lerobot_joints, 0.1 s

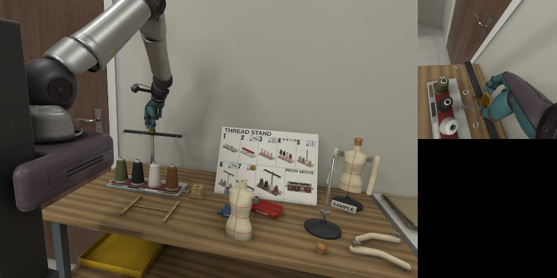R joints 22 50 29 84 12 25 -60, 651 53 263, -1 -1 -100, 74 67 -2, 35, tips 15 21 125, 24 71 125, 7 72 125, -10 41 66, -21 39 60. Torso joints 845. Base. Camera -409 -461 507, 94 22 -24, 24 -97 5
{"j1.pos": 22.3, "j2.pos": 50.0, "j3.pos": 28.7, "j4.pos": 84.4, "j5.pos": 12.2, "j6.pos": 25.2, "j7.pos": -60.1, "grip.pos": 37, "thumb_x.pos": 14.9, "thumb_y.pos": 21.2, "thumb_z.pos": 124.6, "index_x.pos": 23.7, "index_y.pos": 71.4, "index_z.pos": 125.2, "middle_x.pos": 6.5, "middle_y.pos": 71.6, "middle_z.pos": 125.2, "ring_x.pos": -9.6, "ring_y.pos": 40.7, "ring_z.pos": 66.2, "little_x.pos": -21.4, "little_y.pos": 38.9, "little_z.pos": 59.7, "t1.pos": 845.2, "forward.pos": 0.0, "left.pos": 0.0, "turn_left.pos": 0.0}

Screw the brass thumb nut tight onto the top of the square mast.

{"j1.pos": 26.4, "j2.pos": 62.5, "j3.pos": 40.0, "j4.pos": 65.0, "j5.pos": 2.7, "j6.pos": 56.7, "j7.pos": -88.0, "grip.pos": 37, "thumb_x.pos": 14.9, "thumb_y.pos": 21.1, "thumb_z.pos": 124.6, "index_x.pos": 23.7, "index_y.pos": 70.8, "index_z.pos": 125.1, "middle_x.pos": 6.6, "middle_y.pos": 71.5, "middle_z.pos": 125.2, "ring_x.pos": -9.6, "ring_y.pos": 40.8, "ring_z.pos": 66.1, "little_x.pos": -21.0, "little_y.pos": 39.1, "little_z.pos": 59.2, "t1.pos": 845.2, "forward.pos": -0.1, "left.pos": -0.3, "turn_left.pos": 0.0}
